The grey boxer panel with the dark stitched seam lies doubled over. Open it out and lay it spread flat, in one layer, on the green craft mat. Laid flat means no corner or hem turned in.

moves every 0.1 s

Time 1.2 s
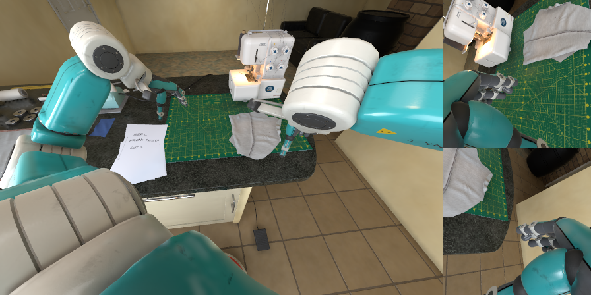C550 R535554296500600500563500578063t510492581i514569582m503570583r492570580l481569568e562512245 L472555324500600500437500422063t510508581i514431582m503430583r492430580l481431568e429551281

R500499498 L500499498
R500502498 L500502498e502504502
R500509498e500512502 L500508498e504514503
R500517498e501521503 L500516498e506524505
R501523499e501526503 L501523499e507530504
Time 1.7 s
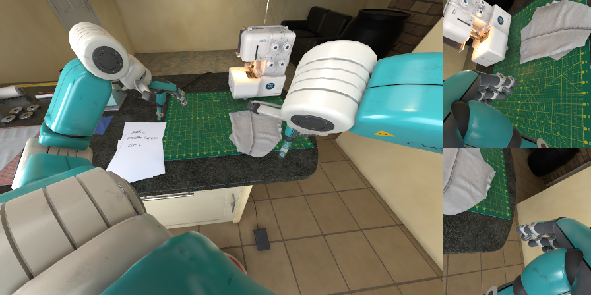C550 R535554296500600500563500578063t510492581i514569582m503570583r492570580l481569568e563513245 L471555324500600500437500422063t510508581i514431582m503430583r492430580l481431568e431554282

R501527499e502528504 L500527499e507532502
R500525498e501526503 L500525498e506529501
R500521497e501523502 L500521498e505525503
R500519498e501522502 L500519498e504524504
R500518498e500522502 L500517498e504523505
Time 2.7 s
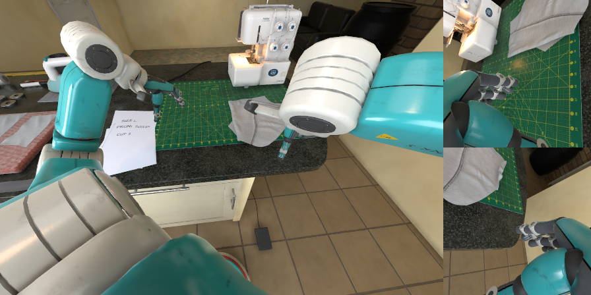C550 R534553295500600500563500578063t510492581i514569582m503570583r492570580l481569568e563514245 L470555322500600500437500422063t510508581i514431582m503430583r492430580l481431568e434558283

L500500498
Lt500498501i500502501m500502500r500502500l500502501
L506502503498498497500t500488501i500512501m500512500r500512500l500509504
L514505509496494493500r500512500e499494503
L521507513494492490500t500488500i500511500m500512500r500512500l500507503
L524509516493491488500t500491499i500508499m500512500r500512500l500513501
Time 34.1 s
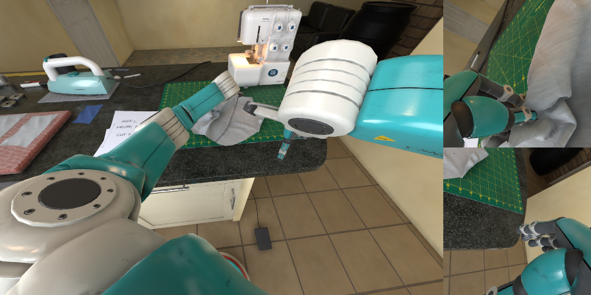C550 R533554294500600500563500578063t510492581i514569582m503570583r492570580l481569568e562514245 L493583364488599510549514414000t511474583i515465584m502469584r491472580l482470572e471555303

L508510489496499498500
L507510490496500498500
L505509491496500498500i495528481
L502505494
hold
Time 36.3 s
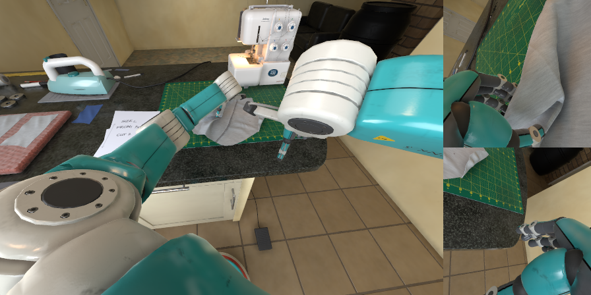C550 R533554294500600500563500578063t510492581i514569582m503570583r492570580l481569568e562514245 L496584360492600502546506411026t510488582i514451582m503451583r492452580l481450572e471555302

L493487501500508499500
L489489503499512500500
L486493505499515500500
L484498505499517500500
L483501506498517500500
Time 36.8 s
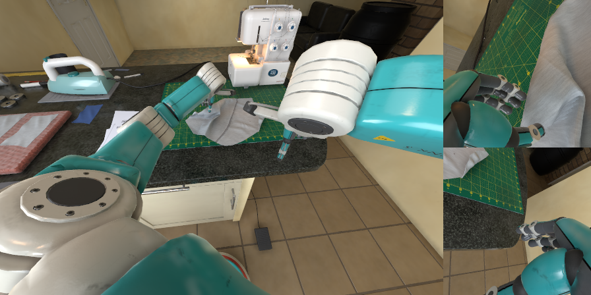C550 R533554294500600500563500578063t510492581i514569582m503570583r492570580l481569568e562514245 L489580364493600502521503402025t510487582i513452582m503452583r492451580l481450572e463554302

L483502506498517500500
L483503506498517500500
L484502506499516500500
L490501503500510500500
L496500499500504500500
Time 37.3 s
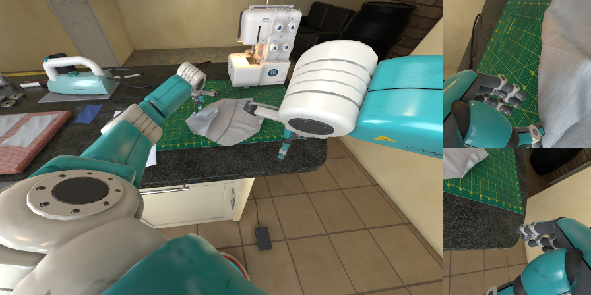C550 R533554294500600500563500578063t510492581i514569582m503570583r492570580l481569568e562514245 L482582367494600501497501400025t510487582i513452582m503452583r492451580l481450572e457552301

hold
hold
L491499490500500501500t500494500i500503501m500505500r500505500l500505500
L481500482499500502500
L475503476498500503500i500504500r500505500
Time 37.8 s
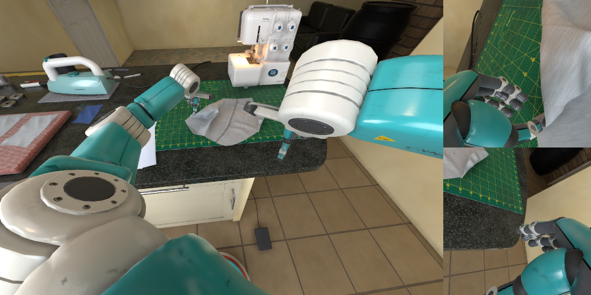C550 R533554294500600500563500578063t510492581i514569582m503570583r492570580l481569568e562514245 L477582363492600500496500400017t510482582i513454583m503456583r492456580l481454572e451552299

L474505475498500503500t501494498i500503499r500506500l500506500
L480511479t500499500i500503500r500501500l500501500
L489517486
L495516492
L497512495t500501500
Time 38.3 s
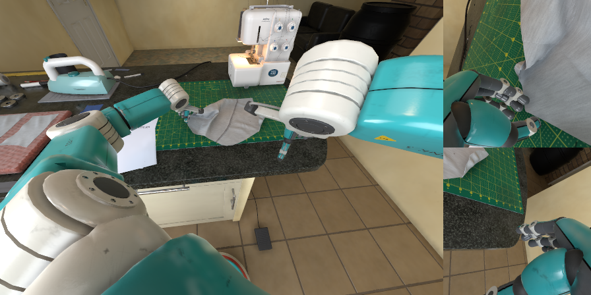C550 R534554295500600500563500578063t510492581i514569582m503570583r492570580l481569568e563514245 L470589356490599499496498400013t510481582i513458583m503457583r492457580l481456572e441549294

L496506495
L494502493
L489500490500498500500
L484500487500497500500
L481500486500497500500i501500500
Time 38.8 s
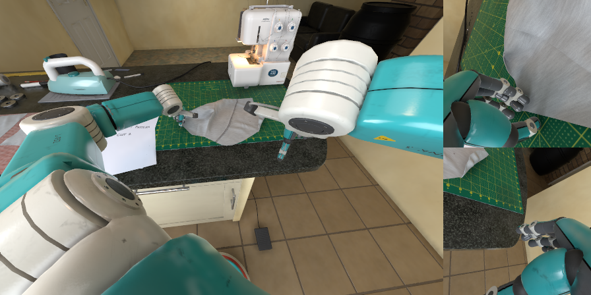C550 R534554295500600500563500578063t510492581i514569582m503570583r492570580l481569568e562514245 L464591352490599499499498400014t510481582i513458583m503457583r492457580l481456572e436545292

L480500485500497501500
L481500485500497500500i501499499
L483500486499497500500
L488500490i500499500
L495499495500499500500i499499500
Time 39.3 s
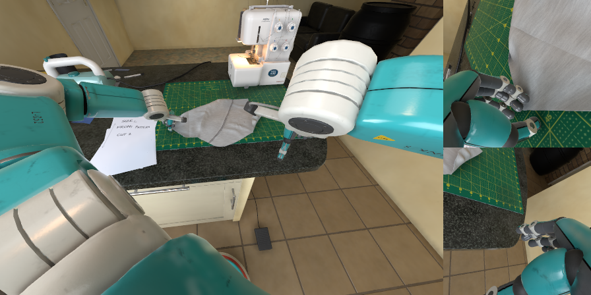C550 R534554295500600500563500578063t510492581i514569582m503570583r492570580l481569568e562514245 L456591347490599497503498400014t510481582i515457582m503457583r492457580l481456572e433529291

hold
Li499500501
hold
hold
hold
L497491502500501500500t500502500i500497500m500498500r500498500l501498500
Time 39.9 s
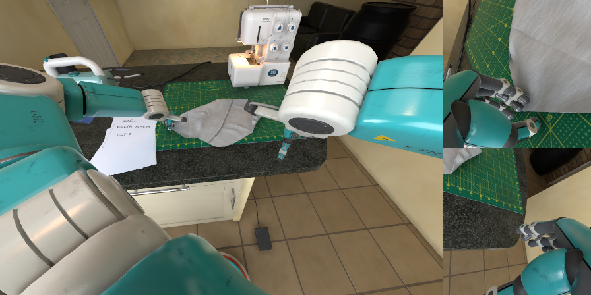C550 R534554295500600500563500578063t510492581i514569582m503570583r492570580l481569568e562514245 L456590347490599497504498400014t510481582i514458583m503457583r492457580l481456572e433529291

L494483507500502500500i500496500e499499499
L493483515501505499500i500498500
L494489522503507498500l500499500
L494493526503507497500
L492494527503506497500
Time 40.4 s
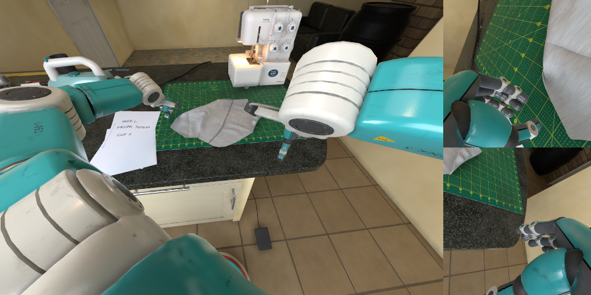C550 R534554295500600500563500578063t510492581i514569582m503570583r492570580l481569568e563514245 L453584359493600501494501400018t510483582i514455583m503455583r491455580l482454572e434536291

L492495526503506498500
L495496523503507498500
L499497513
hold
hold
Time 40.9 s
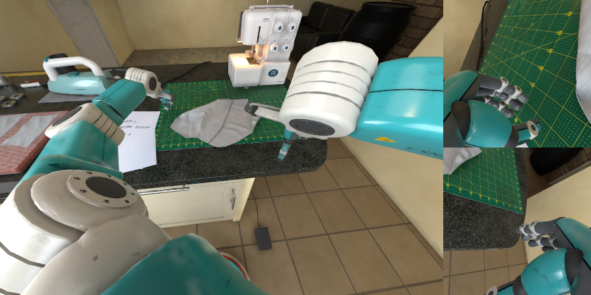C550 R534554294500600500563500578063t510492581i514569582m503570583r492570580l481569568e563514245 L452583368496600504487504401018t510483582i514455583m503455583r491455580l482454572e441547295

L499499497
hold
hold
L514497494500501501500
L529495491499501501500
